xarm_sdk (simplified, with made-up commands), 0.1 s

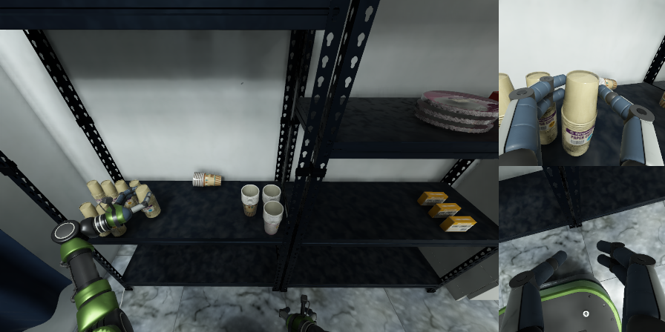R 332 -172 432, 52 -12 -84, -18 -98 3, 44, tips 0 -31 145, 12 30 146, -12 31 146. L 647 428 725, 94 -35 -1, -35 -94 0, 44, tips 0 30 145, 12 -29 147, -12 -32 146. Base. Head 0 38. Camera 118 1 1277, 79 0 -62, 0 -100 0
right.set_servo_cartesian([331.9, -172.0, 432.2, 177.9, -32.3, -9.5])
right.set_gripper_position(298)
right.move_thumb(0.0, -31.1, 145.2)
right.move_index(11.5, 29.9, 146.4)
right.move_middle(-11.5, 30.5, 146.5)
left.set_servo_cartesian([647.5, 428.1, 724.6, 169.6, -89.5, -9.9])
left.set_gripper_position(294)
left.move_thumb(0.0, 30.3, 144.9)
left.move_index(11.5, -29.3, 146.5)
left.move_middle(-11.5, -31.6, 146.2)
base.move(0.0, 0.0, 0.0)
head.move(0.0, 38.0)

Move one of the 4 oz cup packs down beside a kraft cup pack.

right.set_servo_cartesian([331.9, -171.9, 432.2, 178.0, -32.3, -9.5])
right.set_gripper_position(299)
right.move_thumb(0.0, -31.3, 145.2)
right.move_index(11.5, 29.2, 146.4)
right.move_middle(-11.5, 30.7, 146.4)
left.set_servo_cartesian([647.8, 427.7, 721.7, 167.9, -89.5, -8.2])
left.set_gripper_position(194)
left.move_thumb(0.0, 16.0, 141.8)
left.move_index(11.5, -17.6, 143.7)
left.move_middle(-11.5, -18.0, 143.3)
